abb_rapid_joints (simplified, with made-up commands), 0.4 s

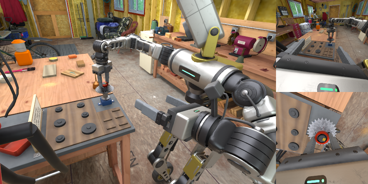R joints 107 79 -100 112 -85 95 92, 376 -370 134, 0 0 -100, -86 -52 0, 44. L joints 24 55 3 124 -54 60 -51, 374 155 324, 23 -97 -7, -94 -20 -27, 110. Torso joints 412. Base. Camera 573 421 549, -41 -76 -51, -89 46 2
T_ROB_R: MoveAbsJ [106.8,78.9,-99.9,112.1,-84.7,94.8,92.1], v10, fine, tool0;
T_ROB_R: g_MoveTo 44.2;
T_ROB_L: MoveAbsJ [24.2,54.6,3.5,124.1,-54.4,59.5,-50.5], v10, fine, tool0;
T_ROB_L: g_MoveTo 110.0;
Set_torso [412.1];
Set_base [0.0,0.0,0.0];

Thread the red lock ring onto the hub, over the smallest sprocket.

T_ROB_R: MoveAbsJ [105.7,79.1,-98.9,112.3,-84.7,94.8,145.7], v20, fine, tool0;
T_ROB_R: g_MoveTo 32.8;
T_ROB_L: MoveAbsJ [24.1,54.6,3.5,124.0,-54.4,59.5,-50.6], v10, fine, tool0;
Set_base [-0.2,0.1,0.0];
